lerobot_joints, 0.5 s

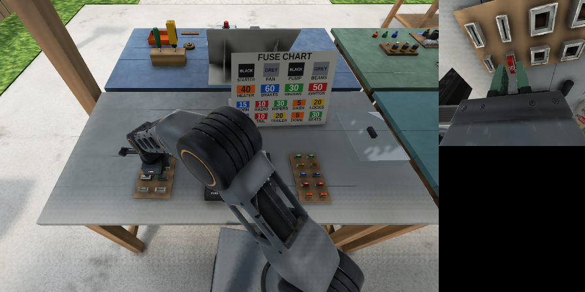R joints -57 43 90 0 47 -41, 339 431 62, 0 1 -100, 99 14 0, 19. Torso joints 534. Base. Head 8 54. Camera 13 177 703, 58 8 -81, 14 -99 0
{"j1.pos": -57.1, "j2.pos": 43.1, "j3.pos": 89.6, "j4.pos": 0.2, "j5.pos": 46.8, "j6.pos": -41.0, "grip.pos": 20, "t1.pos": 534.1, "forward.pos": 0.0, "left.pos": 0.0, "turn_left.pos": 0.0, "pan.pos": 8.0, "tilt.pos": 53.8}

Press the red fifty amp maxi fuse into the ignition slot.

{"j1.pos": -57.1, "j2.pos": 45.6, "j3.pos": 89.5, "j4.pos": 0.2, "j5.pos": 44.5, "j6.pos": -41.0, "grip.pos": 20, "t1.pos": 534.1, "forward.pos": 0.1, "left.pos": 0.0, "turn_left.pos": 0.0, "pan.pos": 7.9, "tilt.pos": 53.8}
